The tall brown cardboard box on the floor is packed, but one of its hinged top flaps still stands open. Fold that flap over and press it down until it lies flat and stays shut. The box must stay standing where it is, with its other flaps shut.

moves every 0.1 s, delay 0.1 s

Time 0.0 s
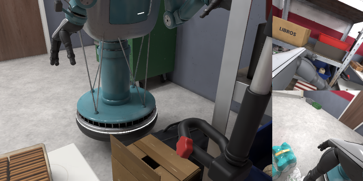C526 R437557427499594467426522564096t515488623i521606624m504606625e417457405 L568526451456544422414504551096t515512623i521394624m504394625e547543561

hold
R500500500500501500500
R499501499499505499500
R498502498499513498500
R497504496498522497500
R497505495498531496500e475504510
R497507495498538495500e469505513
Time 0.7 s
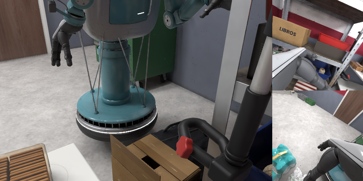C526 R436558427495594465440525576096t515488623i521606624m504606625e411458407 L568526451456544422414504551096t515512623i521394624m504394625e547543561

R500508494498545494500e465508516
R503510493500552493500e459514521
R507511491502557491500e458517525
R510511490504560490500e459522529
R514511487506562489500e461529533
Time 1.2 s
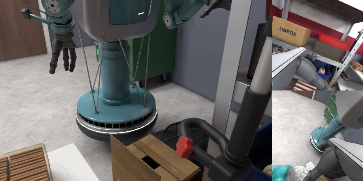C526 R437563423479595477523528593096t515488623i521606624m504606625e392463417 L568526451456544422414504551096t515512623i521394624m504394625e548543561

R517512483509563487500e465535535
R518512479512562486500e472538537
R518511477515559485500e478541536
R518511476516555485500e485542534
R515512476517551485500e491540532
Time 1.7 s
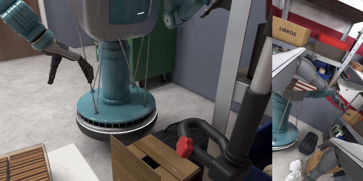C526 R447570414502598518600497507096t515488623i521606624m504606625e375486438 L568526451456544422414504551096t515512623i521394624m504394625e548544561

R513511477517545485500e497538528
R510511480517538486500e501534524
R508510483515531488500
R506508487512524490500
R504507492508517493500
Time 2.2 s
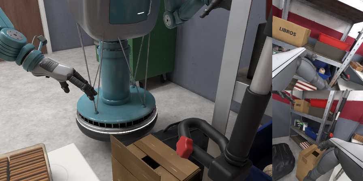C526 R454575404544585530575484436096t515488623i521606624m504606625e376503450 L568526451456544422414504551096t515512623i521394624m504394625e547543561

R503504495504510496500
hold
hold
R500500501500500500500
hold
R500501499t500502501i500498501m500497500
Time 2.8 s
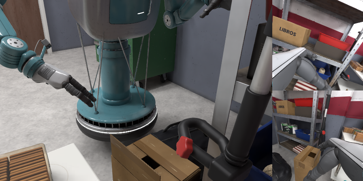C526 R456576402552580529565484426096t515488623i521606624m504606625e376505452 L568526451456544422414504551096t515512623i521394624m504394625e547543561

R503504493498505500500t500505501i500495501m500495500
R506508487497510500500t500507501i500493501m500493500
R509512482496514500500t500511501i500489501m500489500
R511515478495517500500t500513500i500488500m500488500
R513515477494518500500t500512500i500489500m500488500
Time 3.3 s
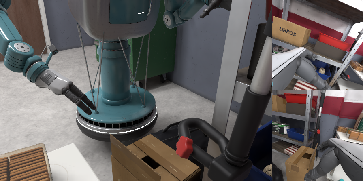C526 R458580395556581517553481417083t515498625i521595626m504596625e378509453 L568526451456544422414504551096t515512623i521394624m504394625e547543561

R514515477493518500500t500511500i500490500m500488500
R514516478494519500500t500512500i500489500m500488500
R515516478494519500500t500512500i500489500m500488500
R515516478494519500500t500511500i500489500m500488500e522522496
R516516478494518500500t500510500i500488500m500488500
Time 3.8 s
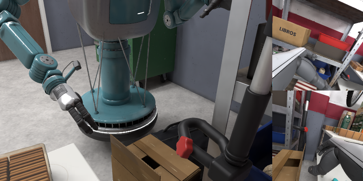C526 R466588382557581488522471407047t515516625i521578626m504578625e386517450 L568526451456544422414504551096t515512623i521394624m504394625e547543561

R516517479494518500500t500509500i500487500m500488500
R517516479494518500500t500510500i500486500m500488500
R517516480494518500500t500511500i500487500m500488500
R517515481494517500500t500504500i500493500m500494500
R515512485495515500500t500504500i500492500m500494500
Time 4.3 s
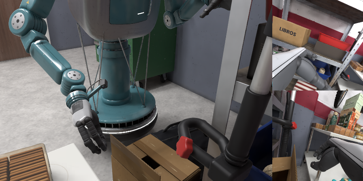C526 R474597369549579462491461408014t515530625i521559626m504560626e404533452 L568526451456544422414504551096t515512623i521394624m504394625e547543561

R511509488497511500500t500505500i500493500m500494500
R506505493498506500500i500493499
R502502498t500506500m500494500
Rt500506499
Rt500506500
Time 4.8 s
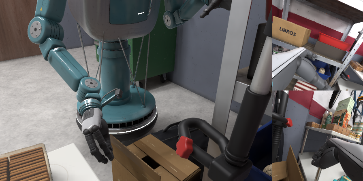C526 R478600365543577452479457412000t515537625i521550625m504551626e418539453 L568526451456544422414504551096t515512623i521394624m504394625e547543561

R501501501t500506499
R507504506i500497499m500498499
R515507513t502517493i499489495m500495496
R520507517t501511496i499492497m500497498
R521506518t500503499i499497499m500500499
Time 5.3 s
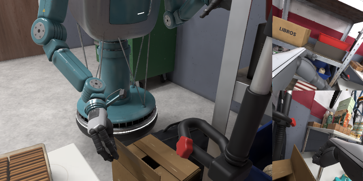C526 R482602368543577452479457412000t515542624i522550625m504548624e420540455 L568526451456544422414504551096t515512623i521394624m504394625e547543561

R521506518m500501500
R522506518t500501499i500497499
R522507518i500497499
R521509518m500499500
R518512516
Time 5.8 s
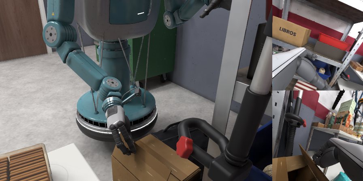C526 R494606378543577452479457412000t514541624i521551626m504550624e428543459 L568526451456544422414504551096t515512623i521394624m504394625e547543561

R515515513
R511516509
R507514506
R504513504
R503511502
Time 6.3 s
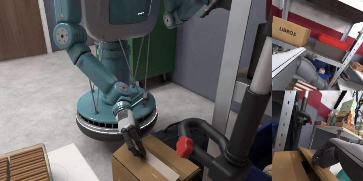C526 R500613383543577452479457412000t514541624i521551625m504549624e437544460 L568526451456544422414504551096t515512623i521394624m504394625e547543561

R502510502
R500508501
R500508500
R500507500
Rt501503499m500501501
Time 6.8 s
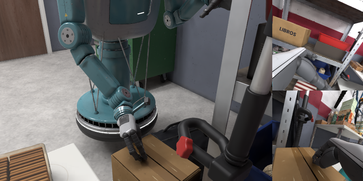C526 R501617383543576452479456413000t514541624i521550625m504548623e442543458 L568525451456544422414504551096t515512623i521394624m504394625e547543561

hold
hold
R499493503
R496480507t501503500m500501502e473503514
R492464511t500490503i500511503m500514504e462503521
R486458518t500465503i503536503m499533505e458500527
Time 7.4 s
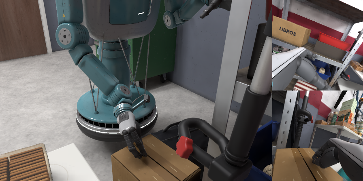C526 R500614385543577452479457412000t515541624i521550625m504550625e437544461 L568526451456544422414504551096t515512623i521394624m504394625e547543561

R481458525t500450499i501549500m500551501e457497529
R479462530t501457496i499538497m500539498e458494528
R478469532i498527495m501522497e463492526
R479477530m501511497e469490523
R483484524e477491517
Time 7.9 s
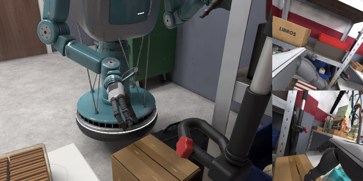C526 R490592400543577453479457412096t516490623i521602625m504601627e413541478 L568526451456544422414504551096t515512623i521394624m504394625e547543561

R487490517
R493495509
hold
hold
hold
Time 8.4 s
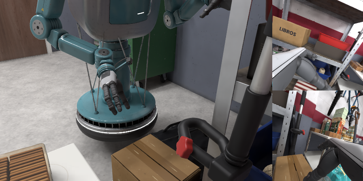C526 R486589406543577452479457412096t516488623i521606624m504606625e408539481 L568526451456544422414504551096t515512623i521394624m504394625e547543561

hold
hold
hold
hold
hold
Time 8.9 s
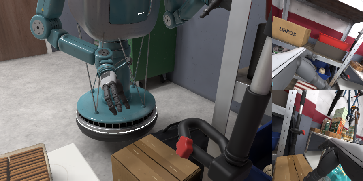C526 R486589406543577452479457412096t516488623i521606624m504606625e408539481 L568526451456544422414504551096t515512623i521394624m504394625e547543561

hold
hold
hold
hold
hold
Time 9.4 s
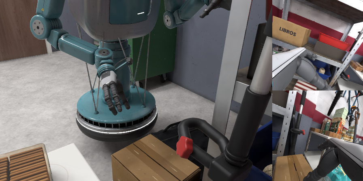C526 R486589406543577452479457412096t516488623i521606624m504606625e408539481 L568526451456544422414504551096t515512623i521394624m504394625e547543561

done
